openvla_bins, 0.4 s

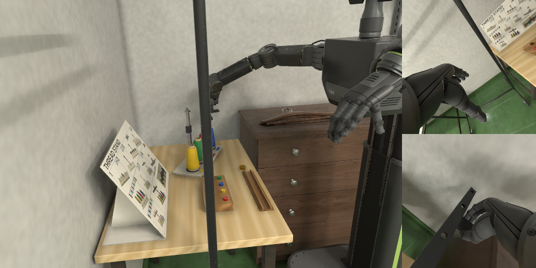R 58 -134 1630, 6 93 35, -15 -34 93, 23, tips 13 21 104, 20 57 105, 6 57 105, -8 35 47, -18 35 43. L 296 -4 553, 6 93 35, 99 -11 11, 81, tips 13 10 103, 18 -89 104, 3 -90 105, -11 -90 102, -24 -88 86. Base. Camera 605, -6 -93 -35

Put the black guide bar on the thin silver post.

102 117 106 127 74 107 27 128 128 128 128 128 128 128 128 128 128 128 128 128 128 128 128 128 128 128 128 128 255 128 128 128 128 128 128 128 128 128 128 128 128 128 128 128 128 128 128
